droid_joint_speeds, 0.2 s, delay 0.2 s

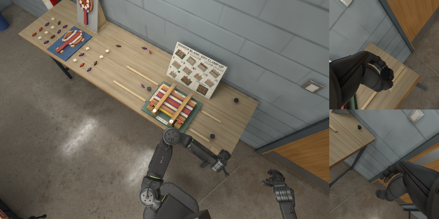R joints 89 68 -73 114 70 -78 46, 520 -293 232, 0 0 -100, 100 0 0, 27, tips 12 20 104, 20 59 105, 5 59 105, -8 34 56, -18 33 50. L joints 105 19 -104 111 61 -70 86, 484 -44 158, 0 0 -100, -96 26 0, 29, tips 13 -19 104, 20 -61 105, 5 -60 105, -9 -35 47, -18 -35 43. Torso joints 731. Base. Camera 134 155 1355, 32 23 -92, 57 -82 0

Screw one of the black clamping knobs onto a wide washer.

[0.00, 0.06, 0.01, 0.04, 0.02, 0.01, -0.01, 0.67, 0.000, 0.000, 0.000, 0.000, 0.000, 0.000, 0.000, 0.000, 0.000, 0.000, 0.000, 0.000, 0.000, 0.000, 0.000, 0.01, -0.03, 0.01, 0.02, 0.00, -0.04, 0.04, 0.83, 0.000, 0.000, 0.000, 0.000, 0.000, 0.000, 0.000, 0.000, 0.000, 0.000, 0.000, 0.000, 0.000, 0.000, 0.000, 0.000, 0.177, 0.151, 0.13]
